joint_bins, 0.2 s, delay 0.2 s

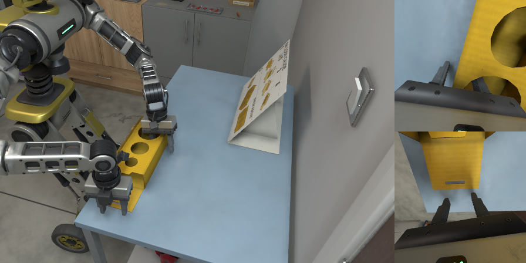R joints 31 75 -43 101 -106 82 -72, 379 -426 825, 0 -3 -100, 100 7 0, 50. L joints 59 -12 -72 63 47 -81 152, 459 -155 820, 18 -19 -97, -98 8 -19, 49. Torso joints 396. Base. Camera 637 -872 1537, -7 76 -65, 99 14 6

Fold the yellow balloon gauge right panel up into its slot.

125 129 127 129 128 125 130 116 128 128 128 128 128 128 128 117 128 128 128 128
